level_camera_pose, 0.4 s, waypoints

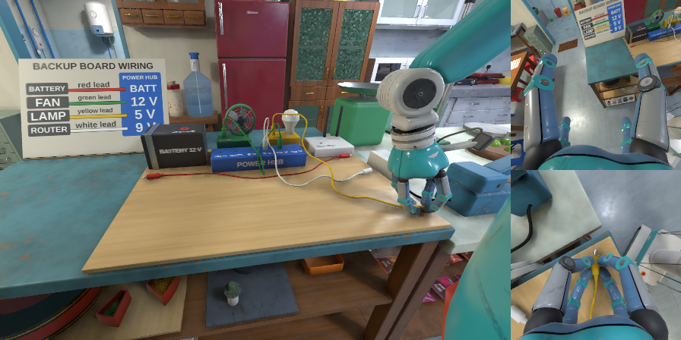R 313 246 326, 36 93 -12, -85 27 -45, 14, tips 0 -12 123, 12 0 123, 0 15 124, -16 0 124. L -448 -157 -156, -15 50 85, 82 -42 39, 126, tips 0 73 123, 73 0 123, 0 -73 123, -73 0 123. Base. Head -44 28. Camera 272, 0 47 88, 100 0 0
R578562332536593488415527455014t500500500i500500500m500500500r500500500 L388461211485550585582458539126t500500500i500500500m500500500r500500500 B500500500 E500500

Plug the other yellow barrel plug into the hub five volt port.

R579562332536592488415527455000t500521483i470500475m500467471r534500471 E501500
